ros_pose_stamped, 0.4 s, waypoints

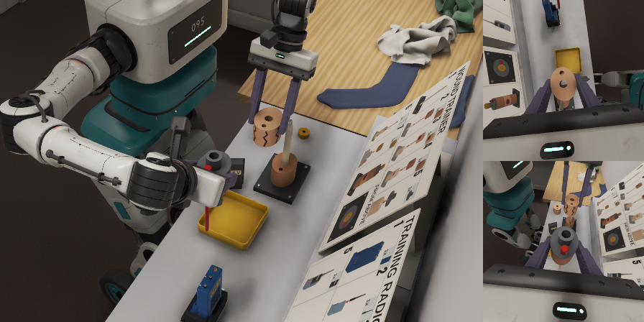R 439 -337 292, -13 76 -64, 99 16 0, 57. L 422 -120 250, 5 -33 -94, -99 -15 0, 57. Base. Camera 855 -932 1071, -36 60 -72, 83 56 5
right_pose: {position: {x: 0.4394, y: -0.3367, z: 0.2918}, orientation: {x: -0.588, y: -0.690, z: -0.272, w: 0.323}}
right_gripper: {position: 0.0571}
left_pose: {position: {x: 0.4221, y: -0.1201, z: 0.2502}, orientation: {x: 0.748, y: -0.641, z: 0.128, w: 0.110}}
left_gripper: {position: 0.0569}
base: {forward: 0.0000, left: 0.0000, turn_left: 0.000}

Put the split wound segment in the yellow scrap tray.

right_pose: {position: {x: 0.4393, y: -0.3364, z: 0.2924}, orientation: {x: -0.588, y: -0.690, z: -0.272, w: 0.323}}
right_gripper: {position: 0.0471}
left_pose: {position: {x: 0.4096, y: -0.2169, z: 0.1260}, orientation: {x: 0.745, y: -0.644, z: 0.131, w: 0.113}}
left_gripper: {position: 0.0469}
base: {forward: -0.0001, left: 0.0000, turn_left: 0.000}
